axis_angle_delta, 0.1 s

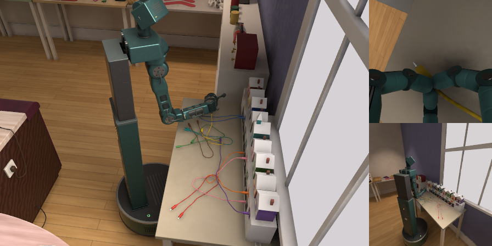R 482 149 31, 27 51 -82, -38 -72 -57, 2, tips 0 -6 133, 9 5 136, -10 6 136. Base. Camera -238 -1268 1309, 26 69 -67, 94 -34 2

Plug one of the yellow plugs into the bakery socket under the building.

position: 0.3 3.9 0.9; rotation: 0.44 -0.20 0.88 4.9; gripper: 0.0; thumb: 0.0 0.4 -0.2; index: -1.1 -0.6 -0.9; middle: 1.1 -0.6 -0.9
base: 0.0 0.0 0.0
